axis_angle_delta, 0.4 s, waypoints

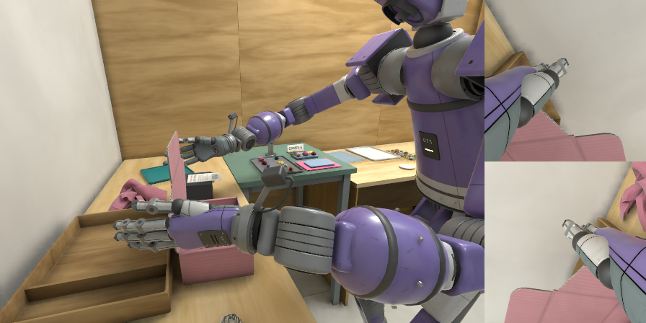R 635 -144 217, 31 93 18, 92 -24 -32, 29, tips 55 104 74, 27 143 97, 4 153 102, -18 145 97. L 654 145 217, 33 -93 18, -91 -26 32, 30, tips 55 -104 75, 27 -143 97, 4 -154 102, -18 -145 97. Base. Camera 598 545 387, -13 -94 -30, -99 15 -4

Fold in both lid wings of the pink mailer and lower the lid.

right position: 6.1 3.1 0.0; rotation: -0.40 0.43 -0.81 0.4; thumb: 0.0 -0.1 0.1; middle: 0.0 0.0 0.0; ring: 0.0 0.0 0.0
left position: 4.7 -2.3 -0.1; rotation: 0.38 0.41 0.83 0.3; gripper: 3.0; index: 0.0 0.0 -0.1; middle: 0.0 0.0 0.0; ring: 0.0 0.0 0.0
base: 0.0 0.0 0.0
